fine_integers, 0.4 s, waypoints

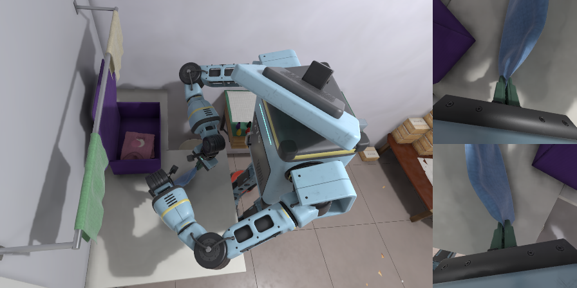R 292 -67 95, 22 -4 -98, 56 -81 16, 2. L 457 48 94, -3 -22 -98, -57 81 -16, 2. Base. Camera 419 498 1139, -18 -54 -82, -98 12 13
29223,-6665,9492,28780,9202,2950,219,45722,4777,9376,8974,-28945,3051,249,0,0,0

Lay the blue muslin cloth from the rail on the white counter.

26176,-2332,5812,27539,9003,3361,0,42767,9135,5655,8801,-29127,4932,464,5,-8,0
